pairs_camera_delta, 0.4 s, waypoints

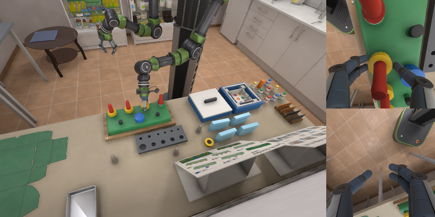R -384 -408 1085, -4 63 78, 99 14 -6, 37, tips 0 -28 146, 12 27 147, -12 26 147. L -111 -23 936, -5 62 78, 8 78 -62, 52, tips 0 35 145, 12 -35 147, -12 -34 146. Base. Camera 814, 4 -63 -78

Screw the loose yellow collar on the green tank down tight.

R: position x=+0 y=+0 z=+0 grip=+1 thumb thumb_x=+0 thumb_y=-1 thumb_z=+0 index index_x=+0 index_y=+0 index_z=+0 middle middle_x=+0 middle_y=+0 middle_z=+0 | L: position x=+0 y=+0 z=-1 rotation rx=+1.9 ry=-36.3 rz=-45.9 grip=+1 thumb thumb_x=+0 thumb_y=+1 thumb_z=+1 index index_x=+0 index_y=+0 index_z=+0 middle middle_x=+0 middle_y=+0 middle_z=+0 | base forward=+0 left=+0 turn_left=+0.0
